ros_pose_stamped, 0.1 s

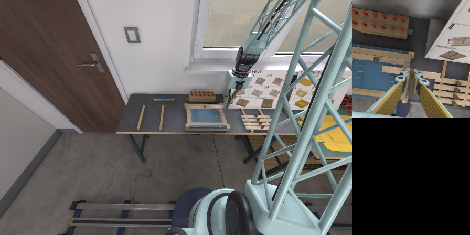R 679 -157 113, 0 -2 -100, -1 -100 2, 10. Base. Head 0 50. Camera 57 210 707, 64 0 -77, 0 -100 0
pose: {position: {x: 0.6788, y: -0.1575, z: 0.1134}, orientation: {x: 1.000, y: -0.005, z: 0.002, w: 0.011}}
gripper: {position: 0.0095}
base: {forward: 0.0000, left: 0.0000, turn_left: 0.000}
head: {pan: 0.000, tilt: 0.877}

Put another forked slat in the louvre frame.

pose: {position: {x: 0.6798, y: -0.0925, z: 0.1134}, orientation: {x: 1.000, y: -0.005, z: 0.002, w: -0.001}}
gripper: {position: 0.0000}
base: {forward: 0.0000, left: -0.0002, turn_left: 0.000}
